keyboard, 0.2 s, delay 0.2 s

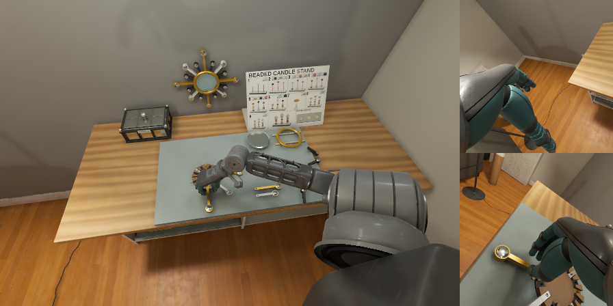R -86 751 358, -5 100 -3, -100 -5 -9, 16, tips 15 31 124, 24 62 126, 7 62 125, -10 41 62. L -404 372 -37, 0 100 0, 93 0 -38, 96, tips 15 12 123, 21 -106 124, 4 -106 125, -13 -107 122. Base. Head -68 54. Camera 814, 0 81 59, 100 0 0

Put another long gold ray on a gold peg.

R> d35 r2 w25 e14 x1
